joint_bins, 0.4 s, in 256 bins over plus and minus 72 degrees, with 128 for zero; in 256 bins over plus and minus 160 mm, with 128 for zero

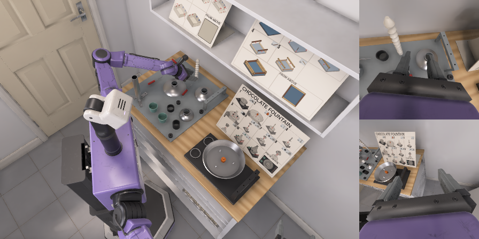R joints 140 66 47 65 131 82 -85, 608 -435 389, 55 65 -53, 77 -64 0, 94. L joints 61 106 107 119 47 40 36, 507 506 153, 75 13 -65, 18 -98 0, 44. Torso joints 777. Base. Camera 200 -490 1325, 12 52 -85, 98 -22 0

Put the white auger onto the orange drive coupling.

128 128 128 128 128 128 128 255 133 122 113 119 93 129 162 119 128 128 128 128
